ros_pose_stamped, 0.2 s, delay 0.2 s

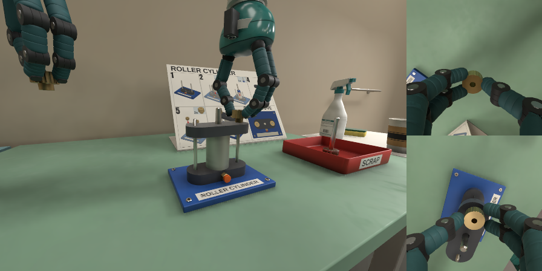R 460 -57 130, 1 1 -100, -70 -72 -1, 22, tips 0 -20 146, 12 19 147, -12 19 147. L 385 207 180, -1 1 -100, 45 89 0, 14, tips 0 16 145, 12 -16 146, -12 -15 146. Base. Head 1 13. Camera 193 2 140, 97 2 -22, 2 -100 0
right_pose: {position: {x: 0.4605, y: -0.0567, z: 0.1305}, orientation: {x: -0.927, y: 0.375, z: -0.002, w: 0.004}}
right_gripper: {position: 0.0222}
right_thumb: {thumb_x: 0.0000, thumb_y: -0.0202, thumb_z: 0.1460}
right_index: {index_x: 0.0115, index_y: 0.0188, index_z: 0.1466}
right_middle: {middle_x: -0.0115, middle_y: 0.0194, middle_z: 0.1467}
left_pose: {position: {x: 0.3848, y: 0.2069, z: 0.1802}, orientation: {x: -0.230, y: -0.973, z: -0.002, w: 0.005}}
left_gripper: {position: 0.0143}
left_thumb: {thumb_x: 0.0000, thumb_y: 0.0163, thumb_z: 0.1446}
left_index: {index_x: 0.0115, index_y: -0.0155, index_z: 0.1459}
left_middle: {middle_x: -0.0115, middle_y: -0.0148, middle_z: 0.1459}
base: {forward: 0.0000, left: 0.0000, turn_left: 0.000}
head: {pan: 0.024, tilt: 0.223}

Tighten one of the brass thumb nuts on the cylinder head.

right_pose: {position: {x: 0.4604, y: -0.0563, z: 0.1305}, orientation: {x: -0.902, y: 0.431, z: -0.002, w: 0.004}}
right_gripper: {position: 0.0019}
right_thumb: {thumb_x: 0.0000, thumb_y: -0.0071, thumb_z: 0.1408}
right_index: {index_x: 0.0115, index_y: 0.0097, index_z: 0.1435}
right_middle: {middle_x: -0.0115, middle_y: 0.0101, middle_z: 0.1439}
left_pose: {position: {x: 0.3848, y: 0.2070, z: 0.1804}, orientation: {x: -0.231, y: -0.973, z: -0.002, w: 0.006}}
left_gripper: {position: 0.0004}
left_thumb: {thumb_x: 0.0000, thumb_y: -0.0025, thumb_z: 0.1357}
left_index: {index_x: 0.0115, index_y: -0.0034, index_z: 0.1417}
left_middle: {middle_x: -0.0115, middle_y: 0.0033, middle_z: 0.1377}
